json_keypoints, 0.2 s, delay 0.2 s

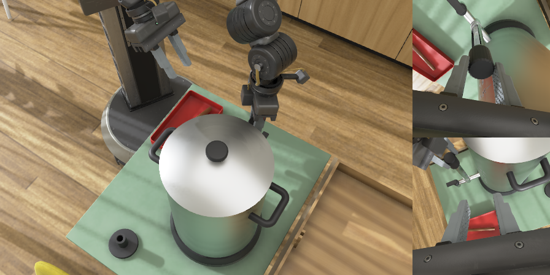R 556 -59 425, 53 22 -82, 38 -93 0, 34. L 675 75 280, 6 -11 -99, 92 -37 10, 33. Camera 1101 -245 1108, -46 21 -86, 44 90 -2
{"right": {"points": [492.8, -84.8, 523.7, 546.1, -34.1, 425.1, 566.5, -83.8, 425.3]}, "left": {"points": [668.1, 89.1, 398.8, 699.8, 65.4, 282.5, 650.7, 85.3, 277.2]}}

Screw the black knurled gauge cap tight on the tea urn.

{"right": {"points": [492.0, -84.8, 524.1, 545.3, -34.1, 425.5, 565.7, -83.8, 425.7]}, "left": {"points": [665.8, 89.2, 399.6, 706.3, 63.3, 284.7, 644.1, 87.3, 276.9]}}
